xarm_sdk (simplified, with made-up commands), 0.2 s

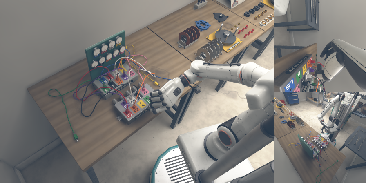R 348 297 136, 40 65 -64, -79 60 12, 20, tips 23 38 155, 24 96 157, 9 62 104, -14 56 90, -30 56 81. Base. Camera -175 574 1059, 54 -21 -82, -30 -95 5
arm.set_servo_cartesian([348.0, 296.7, 136.0, 169.6, 49.2, -135.1])
arm.set_gripper_position(123)
arm.move_thumb(23.5, 37.7, 154.5)
arm.move_index(24.2, 95.6, 156.9)
arm.move_middle(9.1, 61.8, 103.9)
arm.move_ring(-13.9, 56.1, 89.6)
arm.move_little(-30.2, 55.6, 81.3)
base.move(0.0, 0.0, 0.0)

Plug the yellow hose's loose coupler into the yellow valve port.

arm.set_servo_cartesian([380.5, 263.9, 139.1, 168.0, 35.3, -141.2])
arm.move_thumb(23.6, 37.8, 154.4)
arm.move_index(24.2, 95.7, 156.8)
arm.move_middle(9.1, 61.8, 104.1)
arm.move_ring(-13.9, 56.1, 91.8)
arm.move_little(-30.3, 55.2, 84.5)
base.move(-0.1, 0.1, 0.0)
